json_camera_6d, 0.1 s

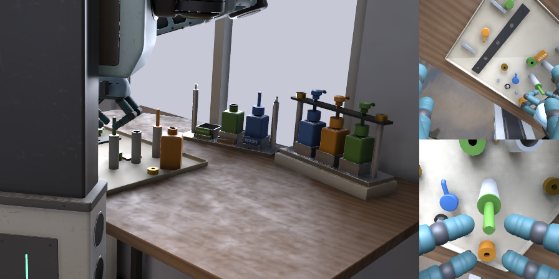R -229 -22 1375, -6 96 28, 97 12 -20, 22, tips 19 -19 109, 19 19 109, -19 19 109, -19 -19 109. L -366 -331 1491, -6 96 27, 99 8 -7, 112, tips 19 66 131, 19 -66 131, -19 -66 131, -19 66 131. Base. Camera 478, 6 -96 -28
{"right": {"position": [-0.229, -0.022, 1.375], "rotation": [0.222, -0.260, 0.940, 0.973, 0.116, -0.198], "gripper": 0.022, "thumb": [0.019, -0.019, 0.109], "index": [0.019, 0.019, 0.109], "middle": [-0.019, 0.019, 0.109], "ring": [-0.019, -0.019, 0.109]}, "left": {"position": [-0.366, -0.331, 1.491], "rotation": [0.092, -0.269, 0.959, 0.994, 0.079, -0.073], "gripper": 0.112, "thumb": [0.019, 0.066, 0.131], "index": [0.019, -0.066, 0.131], "middle": [-0.019, -0.066, 0.131], "ring": [-0.019, 0.066, 0.131]}, "base": [0.000, 0.000, 0.000]}

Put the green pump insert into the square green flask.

{"right": {"position": [-0.230, -0.023, 1.375], "rotation": [0.222, -0.260, 0.940, 0.973, 0.116, -0.198], "gripper": 0.012, "thumb": [0.019, -0.014, 0.109], "index": [0.019, 0.014, 0.109], "middle": [-0.019, 0.014, 0.109], "ring": [-0.019, -0.014, 0.109]}, "left": {"position": [-0.366, -0.331, 1.491], "rotation": [0.092, -0.269, 0.959, 0.994, 0.079, -0.073], "gripper": 0.112, "thumb": [0.019, 0.066, 0.131], "index": [0.019, -0.066, 0.131], "middle": [-0.019, -0.066, 0.131], "ring": [-0.019, 0.066, 0.131]}, "base": [0.000, 0.000, 0.000]}
